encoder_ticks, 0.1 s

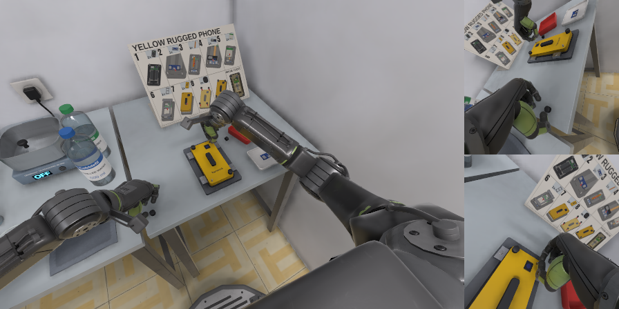R joints 45 25 -37 92 27 -82 30, 585 -156 42, 0 0 -100, 100 9 0, 0, tips 18 39 105, 19 51 107, 6 43 68, -10 41 61, -22 40 55. L joints 48 44 -66 124 41 -69 36, 410 77 22, 1 -1 -100, -78 62 -1, 14, tips 17 -27 107, 17 -68 108, 6 -43 74, -10 -40 66, -21 -39 59. Torso joints 362. Base. Head -23 49. Camera 94 -31 537, 60 -26 -76, -39 -92 0
2555,2327,1624,3100,2354,1114,2393,0,18,39,105,19,51,107,6,43,68,-10,41,61,-22,40,55,2599,2544,1296,3462,2511,1266,2452,14,17,-27,107,17,-68,108,6,-43,74,-10,-40,66,-21,-39,59,362,0,0,2048,1785,2605

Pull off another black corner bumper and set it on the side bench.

2560,2327,1626,3102,2357,1107,2393,0,17,42,107,19,51,108,6,43,74,-9,40,66,-21,39,60,2599,2544,1296,3462,2510,1266,2452,14,17,-26,106,18,-68,107,6,-43,74,-10,-41,65,-21,-39,59,362,0,0,2048,1786,2605
